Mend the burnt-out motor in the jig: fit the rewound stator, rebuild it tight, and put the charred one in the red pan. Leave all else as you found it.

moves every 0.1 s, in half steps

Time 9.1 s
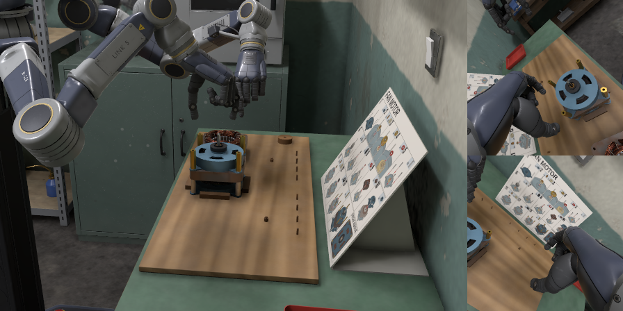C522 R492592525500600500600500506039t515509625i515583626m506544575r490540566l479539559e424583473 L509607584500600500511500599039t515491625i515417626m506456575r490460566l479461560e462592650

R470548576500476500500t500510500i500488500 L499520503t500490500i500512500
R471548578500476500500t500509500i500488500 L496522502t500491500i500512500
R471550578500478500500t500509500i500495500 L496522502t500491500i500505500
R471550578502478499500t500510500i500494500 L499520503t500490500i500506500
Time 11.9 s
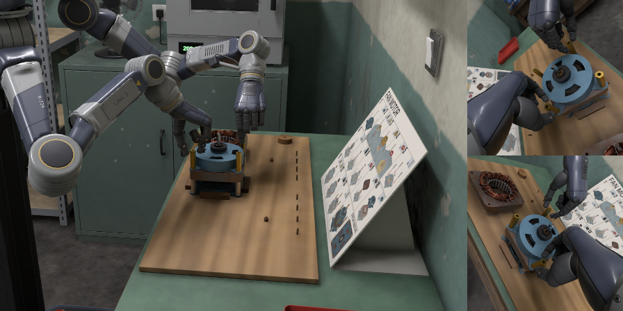C522 R479627561500600501590500543010t515529624i515564625m506544574r490540566l478539560e421603484 L510627585500600500511500599010t515471624i515435625m506456574r490459566l478461559e456601650

R498508501t500505500i500495500 L498510501500498500500t500495500
R498502501t500505500i500495500 Lt500495500i501505500
Rt500504500i500495500 Lt500495500i501505500
Rt500499500i501495500 Lt500501500i501505500
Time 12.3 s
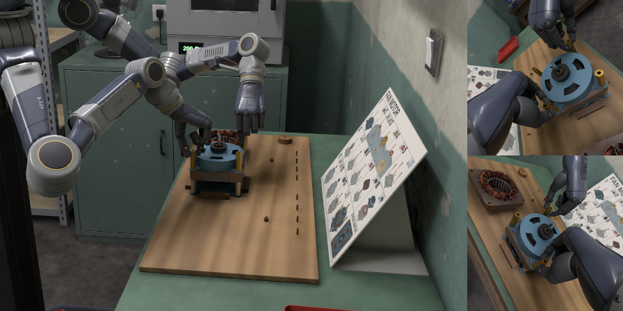C522 R479627561500600501590500543002t515534624i516559626m506544574r490540566l478539560e420604484 L510628585500600500510500600002t515466625i516441626m506456574r490459566l478461559e456602650

Rt500501500i500498500 Li500505500
Rt501507498i501493497m500500499r500500499l501500499 Lt500495499i500503499
Rt501514496i502487495m500500497r500500497l501500497 Lt501487496i501509496m500500498r500500498l500500498
Rt502517494i503483493 Lt502482494i503515494m500500497r500500497l501500497
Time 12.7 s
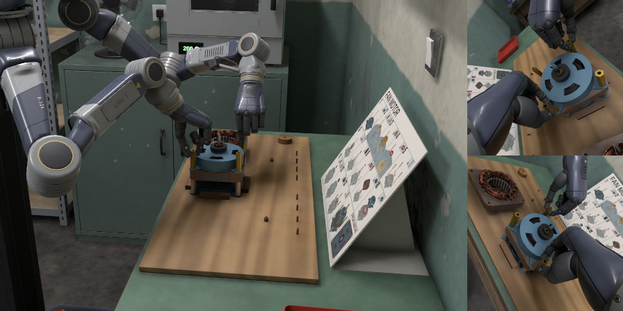C522 R479627561500600501590500543000t515535624i516557625m506544572r490540564l479539558e420604484 L510628585500600500510500600001t515465624i516443625m506456573r490459565l478461558e456602650

R498498501499494498500m500500497r500500497l501500497 L496498502499494498500t502482494i503516494m500500497
R498498501499462498500m500500497r500500497 L496498502499462498500m500500497r500500497l501499498
R497500499500428500500m500500497r500500497l501501498 L498498501500428500500i502516493m500500497r500500497l500500498
R497498499500414500500m500500497r500500497l500500498 L498498501500412500500m500500497l500500498e455540513
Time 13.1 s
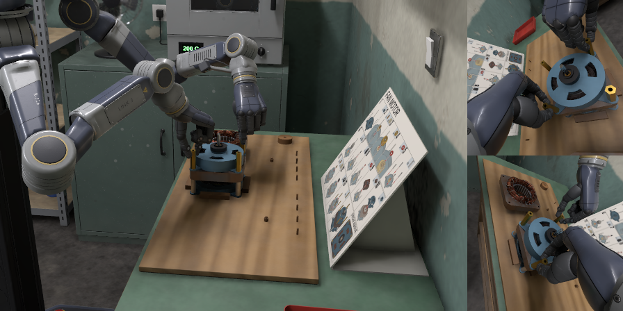C522 R479627560500600500569500573000t515536624i516557625m507544569r490540560l479540555e419600480 L510628585500600500473500596000t514465624i516443625m507456569r490460561l479460555e451607652

R498498501500410500500 L498498501500410500500m500500497r500500497l500500498
R498500501500410500500m500500497r500501497l500500498 L498498501500410500500
R498498501500410500500 L497498499500410500500m500500497r500499497l500499498
R500498500500410500500m500500497l500501498 L497498499500408500500
